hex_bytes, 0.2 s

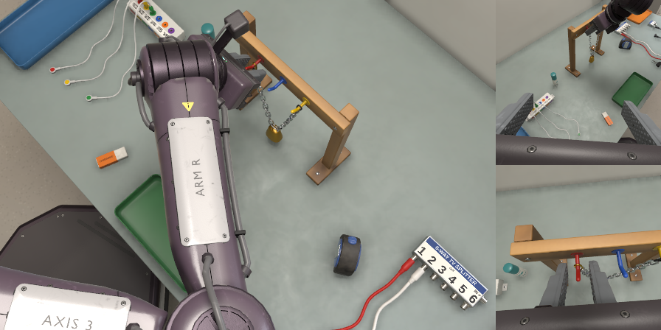R -21 745 374, 45 78 43, 69 0 -72, 26. L -415 563 454, 77 63 -6, -12 5 -99, 110. Camera 1005, -3 96 28, 100 3 0

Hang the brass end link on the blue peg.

7FF800818800800800C3B800800800800800800000
